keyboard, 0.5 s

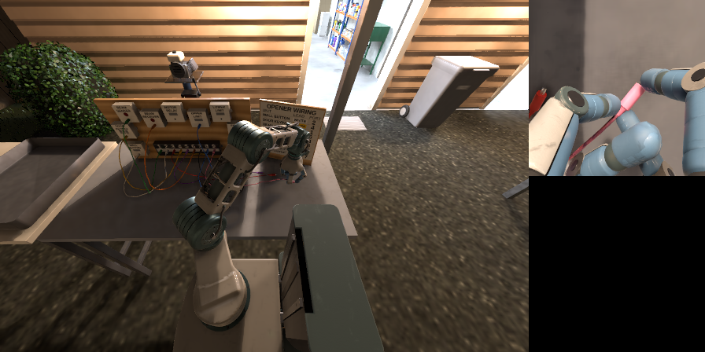R 123 680 588, -5 100 0, -10 0 -100, 2, tips 0 -8 156, 44 0 157, 0 13 156, 24 0 99. Base. Head -90 48. Camera 727, 0 74 67, 100 0 0

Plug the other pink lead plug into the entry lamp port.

> r3 x2 index -9 0 1
